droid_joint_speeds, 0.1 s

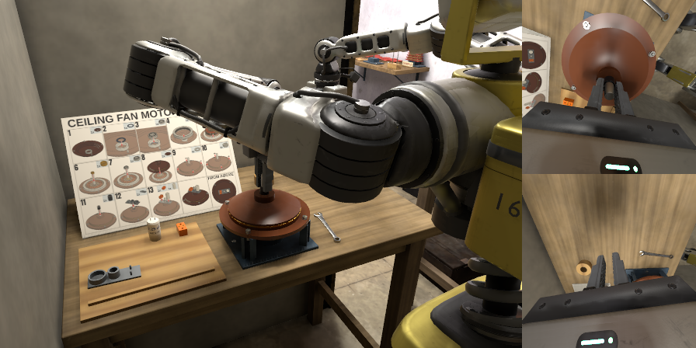R joints 106 16 -121 57 -62 78 117, 580 -150 198, 1 0 -100, -99 -10 -1, 14. L joints 103 31 -113 99 -81 73 -22, 443 117 146, -1 0 -100, -100 -4 1, 20. Torso joints 430. Base. Camera -254 493 542, 80 -42 -42, -47 -88 -1

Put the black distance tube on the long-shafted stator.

[0.00, 0.00, 0.00, 0.00, 0.00, 0.00, 0.00, 0.87, -0.05, -0.01, -0.02, -0.01, -0.05, -0.04, 0.01, 0.91, 0.000, 0.000, 0.000, 0.00]
